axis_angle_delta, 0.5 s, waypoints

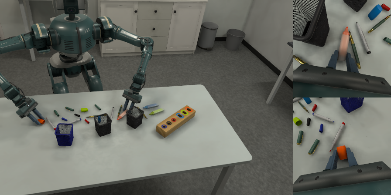R 451 -349 16, 46 46 -76, 71 -71 0, 28. L 574 138 15, 22 -44 -87, -89 -45 0, 26. Base. Camera 1585 -410 1045, -65 44 -62, 49 86 9

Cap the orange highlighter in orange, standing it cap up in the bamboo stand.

right position: 0.2 0.4 2.5; rotation: -0.48 0.24 0.84 0.9; gripper: 2.3
left position: 0.0 0.0 2.5; rotation: 0.19 0.62 -0.76 0.8; gripper: 2.1
base: 0.0 0.0 0.0
